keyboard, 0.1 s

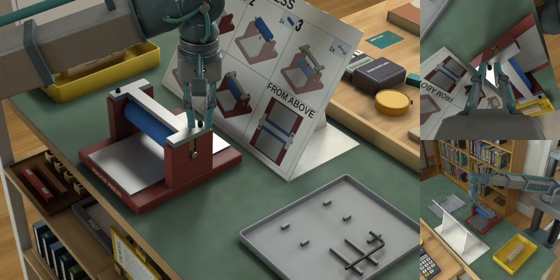R -14 687 976, 0 100 0, -100 0 -5, 16. Base. Camera 832, 0 60 80, 100 0 0

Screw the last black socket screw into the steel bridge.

> q12
